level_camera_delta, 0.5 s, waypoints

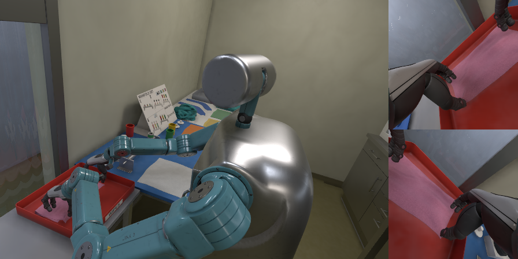R -327 684 821, -5 100 1, -97 -5 25, 60, tips 14 9 124, 22 84 126, 4 83 126. L -371 685 621, -5 100 1, 97 5 -25, 59, tips 14 -10 124, 23 -84 126, 4 -83 126. Base. Camera 724, 7 41 91, 98 -17 0

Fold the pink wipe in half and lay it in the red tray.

R497498500500500499499t501500500i499500500m500500500 L497499501500500499499t501500500i498501499m500499500 B500500500
